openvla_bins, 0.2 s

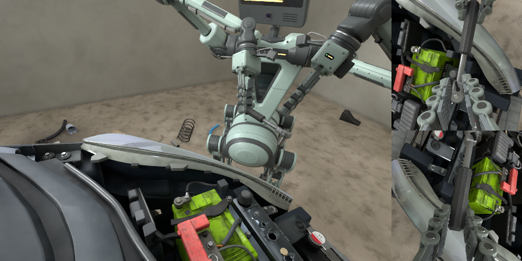R 152 -70 635, -4 100 -9, -77 -9 -63, 18. L 232 -56 528, -49 75 43, 53 -14 84, 17. Camera 1265, 1 -82 -57

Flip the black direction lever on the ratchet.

128 128 128 128 128 128 0 129 123 130 140 157 173 81
